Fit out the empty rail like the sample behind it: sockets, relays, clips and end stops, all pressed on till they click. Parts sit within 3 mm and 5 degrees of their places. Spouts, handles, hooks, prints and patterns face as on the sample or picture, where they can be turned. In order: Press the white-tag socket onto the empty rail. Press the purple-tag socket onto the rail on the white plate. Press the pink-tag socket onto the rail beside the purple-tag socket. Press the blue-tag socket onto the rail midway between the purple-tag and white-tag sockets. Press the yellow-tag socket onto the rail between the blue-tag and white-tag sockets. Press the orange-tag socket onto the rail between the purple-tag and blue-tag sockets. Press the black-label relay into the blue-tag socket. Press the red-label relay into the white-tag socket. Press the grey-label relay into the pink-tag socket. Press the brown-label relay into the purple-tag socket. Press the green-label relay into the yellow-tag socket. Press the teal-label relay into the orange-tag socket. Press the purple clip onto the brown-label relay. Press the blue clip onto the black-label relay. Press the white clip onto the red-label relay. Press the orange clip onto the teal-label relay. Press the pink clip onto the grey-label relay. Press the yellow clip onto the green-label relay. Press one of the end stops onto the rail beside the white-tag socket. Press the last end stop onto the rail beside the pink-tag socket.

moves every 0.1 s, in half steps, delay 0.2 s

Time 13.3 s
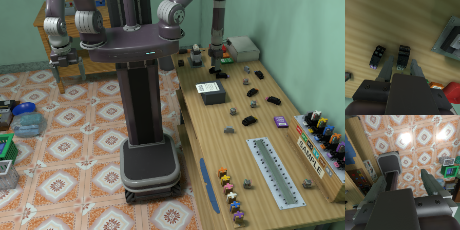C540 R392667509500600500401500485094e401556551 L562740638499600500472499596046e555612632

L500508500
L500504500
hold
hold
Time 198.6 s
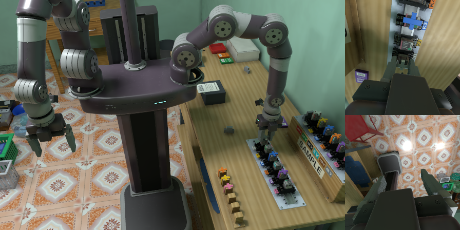C540 R406667407500600500401500484094e415558451 L596732474500600500401500486033e581605476

hold
hold
hold
L500502500
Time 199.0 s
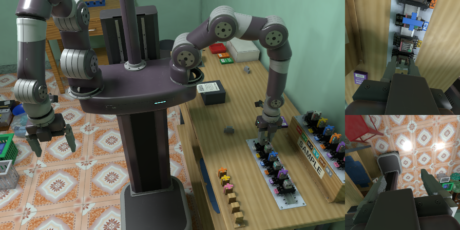C540 R406667407500600500401500484094e415558451 L595733474500600500401500486033e582607476

L500508500
L500514500
L500520500
L500524500
L500528500
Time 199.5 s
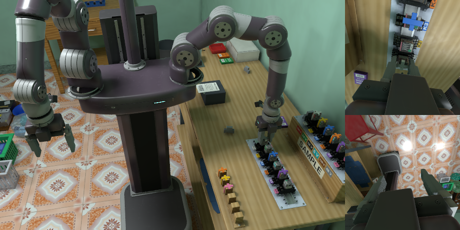C540 R406668407500600500401500484094e415558451 L595733474500600500401500486033e582607476

L500528500
L500526500
L500518500
L500508500
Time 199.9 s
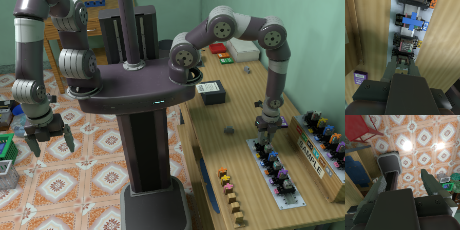C540 R405668407500600500401500484094e415558451 L595733474501600500401501486033e582608476

L500500500
L500496500
L500494500
hold
